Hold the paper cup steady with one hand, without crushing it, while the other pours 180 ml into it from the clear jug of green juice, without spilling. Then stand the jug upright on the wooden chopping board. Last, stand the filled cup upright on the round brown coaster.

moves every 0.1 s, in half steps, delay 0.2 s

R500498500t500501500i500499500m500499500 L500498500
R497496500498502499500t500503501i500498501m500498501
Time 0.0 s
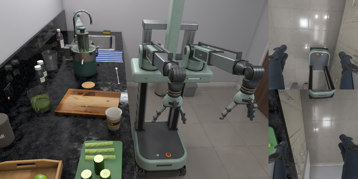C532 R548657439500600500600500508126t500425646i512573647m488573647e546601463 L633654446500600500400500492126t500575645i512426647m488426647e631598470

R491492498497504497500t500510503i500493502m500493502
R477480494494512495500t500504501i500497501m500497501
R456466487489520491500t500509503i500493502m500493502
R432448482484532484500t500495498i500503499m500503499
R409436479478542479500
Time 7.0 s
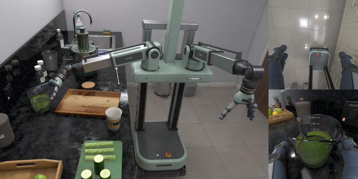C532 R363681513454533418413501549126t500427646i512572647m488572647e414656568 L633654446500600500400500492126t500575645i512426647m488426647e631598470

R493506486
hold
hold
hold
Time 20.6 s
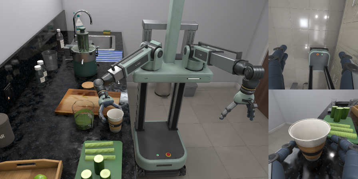C532 R477682469544534417412500453090t500446646i512553647m488553647e469654536 L633654446500600500400500492126t500575645i512426647m488426647e631598470

R507498488
hold
hold
hold
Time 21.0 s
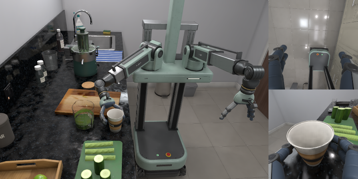C532 R479682466544534417412500453090t500446646i512553647m488553647e470654534 L633654446500600500400500492126t500575645i512426647m488426647e631598470

Rt500506500i500495500m500495500
Ri500491500m500491500
Ri500496500m500496500
Ri500496500m500496500
Ri500497500m500497500
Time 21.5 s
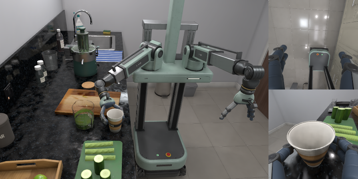C532 R479682466544534417412500453078t500451646i512547647m488547647e470654534 L633654446500600500400500492126t500575645i512426647m488426647e631598470

Rt500501500
Rt500503500
Rt500502500i500499500
Rt500503500i500498500m500498500
Rt500504500i500496500m500497500
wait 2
Ri500496500m500497500
hold
Ri500496500
R502496501 L497500500t500497501i500502501m500502501
R500490503 L491502498499502502500t500491503i500507502m500507502
R497476513500498500500 L475506492496508505500t500496501i500503501m500503501
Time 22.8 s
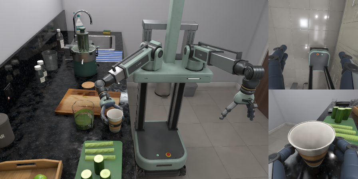C532 R479682466544534417412500453073t500453646i512545647m488542647e470654534 L633654446500600500400500492126t500575645i512426647m488426647e631598470

R493460528500496500500 L455512486492518509500t500490503i500508502m500508502
R488446549500494500500 L427518478489526514500t500504498i500498499m500498499
R481442573500492500500t500504500 L402524474486534517500
R474444590500490500500 L384526471482538519500
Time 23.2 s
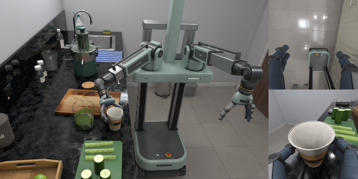C532 R478676470545534418412500452073t500453646i512544647m488542647e469650537 L626656444496600497400496499118t500567648i512432648m488432648e627600470

R468454601500490500500 L372528472479540522500
R462464606i500496500 L367526475479540522500
R455474608 L364524479478538523500
R446482606500502500500 L363520483478538523500
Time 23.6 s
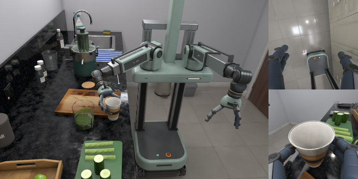C532 R474669483549534420415500448072t500454646i512544647m488542647e464643548 L609660439485598490403487519126t500573646i512429647m488429647e617605470

R437488601501508498500 L364518489478538523500
R428494593501514498500 L363518493478536523500
R417500587500518500500 L363514496477534525500
R411506579500524500500 L361512502477534525500
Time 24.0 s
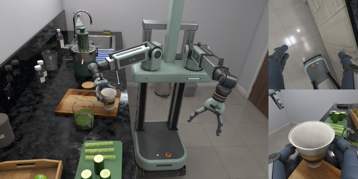C532 R463666502546534418413500451072t500454646i512544647m488542647e458641562 L583664436468593483413479544126t500573645i512429647m488429647e605610471

R406510575500526500500 L363510506477532525500
R407516571500530500500 L363508511477532525500
R408524567500530500500t500504500m500497500 L364504514477530525500
R416530560500530500500 L363504518475528526500
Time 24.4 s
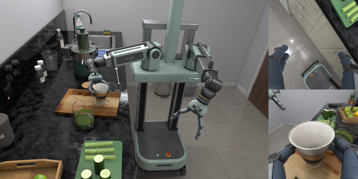C532 R448668515534534412407500464071t500454646i512544647m488542647e451643575 L560666436452585478426475563126t500573645i512429647m488429647e594616474

R427534554500526500500 L364500523475526526500
R446534541502520501500 L366500527475524526500
R466530529502512501500i500496499 L365498531475524526500
R482522516502508501500t500502500m500498500 L367496535475522526500
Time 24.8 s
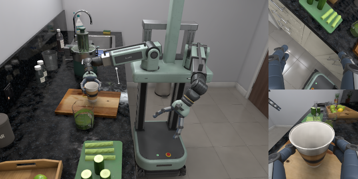C532 R436673523522534408403500477071t500455646i512544647m488541647e446647584 L539666439439576476439475575126t500573645i512429647m488429647e582622478

R492514506i500497500m500499500 L369494539475520526500
Rt500501500i500498500 L369496545475518526500
L371494549474516528500
Rm500500499 L373494553474514528500
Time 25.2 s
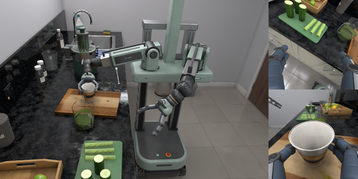C532 R432677526518534408402500481070t500454646i512543647m488541647e446650585 L517665445426563475453478585126t500573645i512429647m488429647e570628484

Rt500501500i500499500 L375494557475512526500
L375496563475510526500
L379500568477506525500
L382504574477502525500
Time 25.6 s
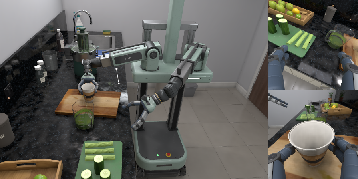C532 R432677526518534408402500481071t500454646i512543647m488541646e446650585 L495664454416547474463485592126t500573645i512429647m488429647e557635493

Rt500502500i500498500 L385510579478500523500
Rm500499500 L391516584478496521500
Rt500503500 L400524589480492517500
L412530588484490513500
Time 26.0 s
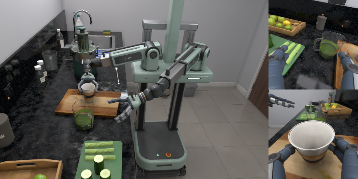C532 R432677526518534408402500481071t500454646i512543647m488541646e446650585 L472665467410530469466493594126t500573645i512429647m488429647e543644506

L428532581488490508500
Rt500502500 L448530563491492505500
L467520543493494502500
L482512524
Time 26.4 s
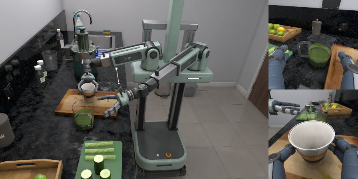C532 R432677526518534408402500481071t500454646i512543647m488541646e446650585 L460669479410522463461498592126t500573645i512429647m488429647e532652520

hold
Rt500501500
hold
hold
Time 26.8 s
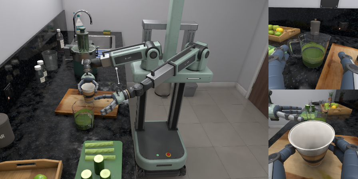C532 R432677526518534408402500481071t500454646i512543647m488541646e446650585 L457672484411521460460500591126t500573645i512429647m488429647e530654524

Rt500502500 L503498500
R503498500t500503500
L506496499
hold
Rt500502500 L504496498
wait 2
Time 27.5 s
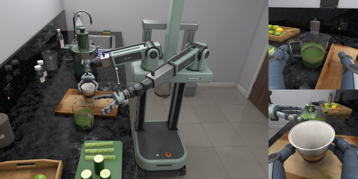C532 R432677526518534408402500481071t500454646i512543647m488541646e446650585 L457672484411521460460500591126t500573645i512429647m488429647e530654524

Rt500501500 L497500497
L491504495
L473514488
Rt500502500 L457522483500498500500
L441530477
L434536474
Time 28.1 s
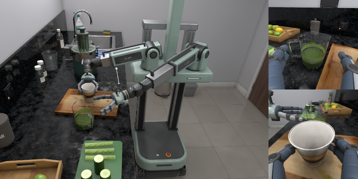C532 R432677526518534408402500481071t500454646i512543647m488541646e446650585 L453674482411521460459500591126t500573645i512429647m488429647e527655522

L433536471
L438534472
L448528475
L458520481
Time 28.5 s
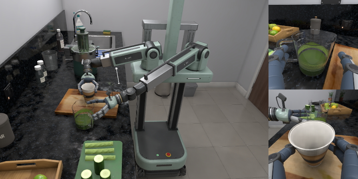C532 R432677526518534408402500481071t500454646i512543647m488541646e446650585 L442680478411521460459500591126t500573645i512429647m488429647e516661518

L475514487
R504498498 L486506491
L495502496
hold
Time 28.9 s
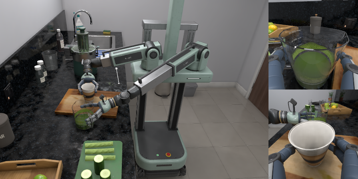C532 R432677526518534408402500481071t500454646i512543647m488541646e446650585 L437683475411521460459500591126t500573645i512429647m488429647e510664515

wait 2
Lt500494500i500504499m500504499
hold
Li500504500m500504500
Lt500497500i500505500m500505500
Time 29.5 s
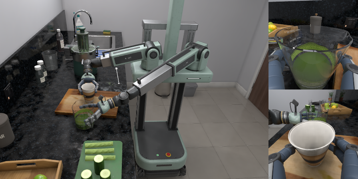C532 R432677526518534408402500481071t500454646i512543647m488541646e446650585 L436683475411521460459500591123t500571646i512431647m488431647e510664515

Lt500497500i500505500m500505500
Lt500497500i500505500m500505500
Lt500497500i500499500m500505500
Lt500496501i500504501m500504501
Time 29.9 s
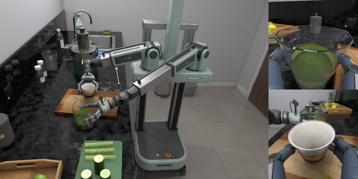C532 R432677526518534408402500481071t500454646i512543647m488541646e446650585 L436683475411521460459500591112t500566645i512436646m488437647e510664515

Lt500482503i500516502m500514502
Lt500468502i500527502m500525502
Lt500463501i500529502m500529502
Lt500462500i500529501m500530501
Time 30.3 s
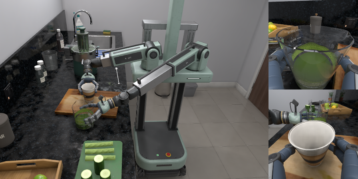C532 R432677526518534408402500481071t500454646i512543647m488541646e446650585 L436683475411521460459500591108t500564646i512439647m488439647e510664515

Lt500462499
hold
hold
hold
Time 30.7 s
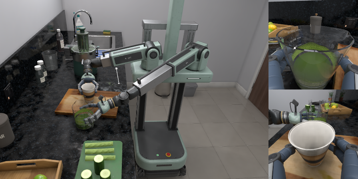C532 R432677526518534408402500481071t500454646i512543647m488541646e446650585 L436683475411521460459500591107t500563646i512439647m488440647e510664515

L503494500
L503488500
L503470500
L502446501500502500500
L502416504497504497500
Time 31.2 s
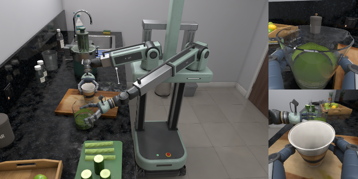C532 R432677526518534408402500481071t500454646i512543647m488541646e446650585 L436683475411521460459500591107t500563646i512439647m488440647e510663515

L501392508493510496500
L501384514486516491500
L500388518479520488500
L501404521473524483500
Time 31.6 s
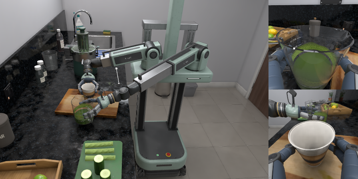C532 R432677526518534408402500481071t500454646i512543647m488541646e446650585 L436669476410521462462503592107t500563646i512439647m488440647e511650514

L499420523467526480500
L499436523464526481500
L499450523461526481500
L501462524460526482500
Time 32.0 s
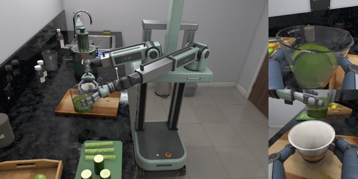C532 R432677526518534408402500481071t500454646i512543647m488541646e446650585 L435655480408525471476520595107t500563646i512439647m488440647e511636513

L500468526460528485500
L500476526459528487500
L500480528461530488500
L500488531461532491500
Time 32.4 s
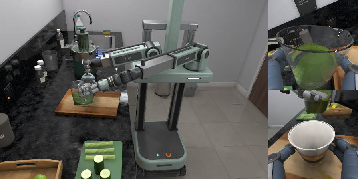C532 R432677526518534408402500481071t500454646i512543647m488541646e446650585 L435649484407529479493543590107t500563646i512439647m488440647e511630513

L499496536465532492500
L500508541470532496500
L500516544477530496500
L501522540486526498500
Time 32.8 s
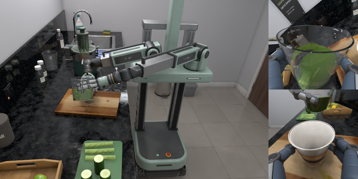C532 R432677526518534408402500481071t500454646i512543647m488541646e446650585 L434648491405531490513563577107t500563646i512439647m488440647e511629512

L502524533493520499500
L502518523
L501510514
L502504507
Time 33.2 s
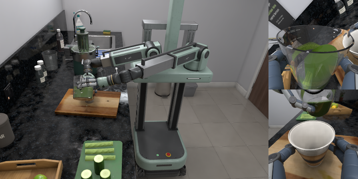C532 R432677526518534408402500481071t500454646i512543647m488541646e446650585 L434652496405532500522567571107t500564646i512439647m488440647e511632513

hold
hold
hold
hold
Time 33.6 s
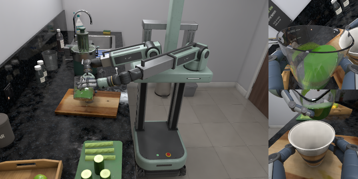C532 R432677526518534408402500481071t500454646i512543647m488541646e446650585 L434653498405532501523567570107t500564646i512439647m488440647e511633513

hold
hold
L503498500492500501500
L504500501483500499500
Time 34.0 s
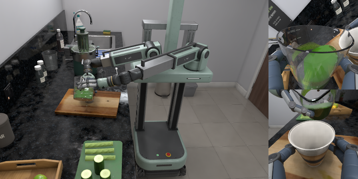C532 R432677526518534408402500481071t500454646i512543647m488541646e446650585 L434653498405532501523567570107t500564646i512439647m488440647e511633513

L505500504477500499500
L505498504476498498500
L503496505476498498500
L503494505477498499500
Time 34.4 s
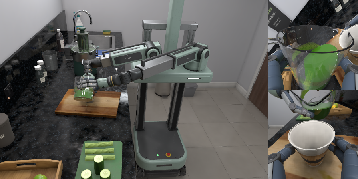C532 R432677526518534408402500481071t500454646i512543647m488541646e446650585 L434654498405532497523574563107t500564646i512440647m488440647e512633515

L505494504479498501500
L505492504482500500500
L505492504484500500500
L502492504487500500500
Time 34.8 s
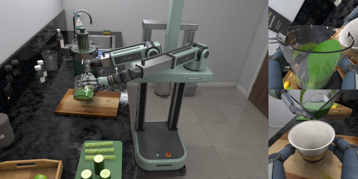C532 R432677526518534408402500481071t500454646i512543647m488541646e446650585 L434653499405532493523580555107t500564646i512440647m488440647e512633519

L502492504487500500500
L503492503489500501500
L503492503490500500500
L503494503492500501500
